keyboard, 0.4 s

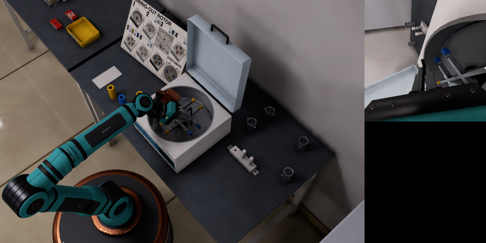R -48 1517 914, 85 52 0, -52 85 0, 6. Base. Camera 1709, -4 86 51, 100 5 0

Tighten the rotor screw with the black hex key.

> a4 f18 s1 x6
